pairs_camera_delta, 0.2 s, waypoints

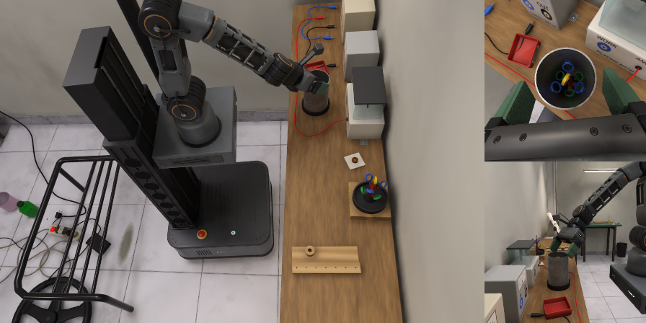R 222 -260 1163, 66 -2 75, 58 65 -49, 94. Base. Camera 1028, -15 -51 -84

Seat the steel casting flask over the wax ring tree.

position x=-31 y=-3 z=-41 rotation rx=+0.0 ry=-0.1 rz=+0.1 grip=+1 | base forward=+0 left=+0 turn_left=+0.0
